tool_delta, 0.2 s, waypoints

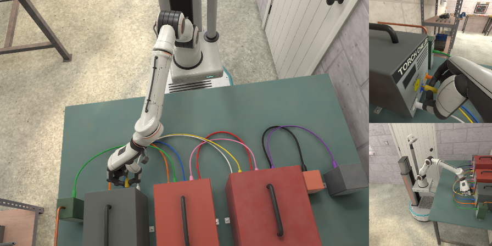R -316 1121 218, 4 85 -53, -100 0 -7, 3, tips 25 48 154, 26 81 157, 9 64 89, -14 61 79, -31 59 72. Base. Camera 2021, -7 92 40, 100 7 0

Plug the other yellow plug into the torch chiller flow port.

R509500505500500500498t501505498i501496498m500500500r499500500l501499501
